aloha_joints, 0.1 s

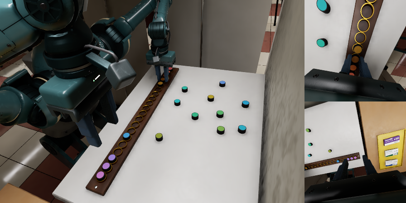R joints 154 48 -125 87 -51 109 -148, 400 -311 280, 0 0 -100, 0 -100 0, 44. L joints 132 56 -120 140 109 -77 -14, 287 195 34, 0 0 -100, -100 0 0, 22. Torso joints 249. Base. Camera 607 -492 532, -38 67 -63, 91 40 -12
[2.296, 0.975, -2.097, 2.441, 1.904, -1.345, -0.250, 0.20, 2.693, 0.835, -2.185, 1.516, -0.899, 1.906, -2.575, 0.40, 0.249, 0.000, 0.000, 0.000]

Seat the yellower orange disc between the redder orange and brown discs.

[2.298, 0.968, -2.097, 2.444, 1.900, -1.347, -0.241, 0.34, 2.693, 0.834, -2.184, 1.516, -0.899, 1.906, -2.575, 0.40, 0.249, 0.000, 0.000, 0.000]
